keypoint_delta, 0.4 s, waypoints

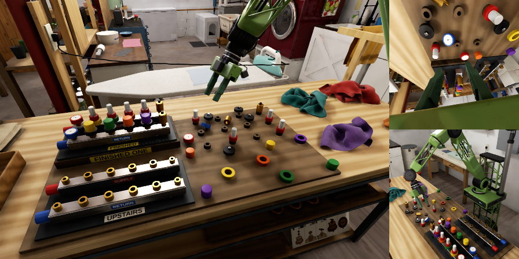R 59 350 688, -44 86 -24, 48 0 -88, 48. Base. Camera 1367, 0 59 81, 100 0 0

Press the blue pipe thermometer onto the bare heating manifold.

R472564527500482416546482458
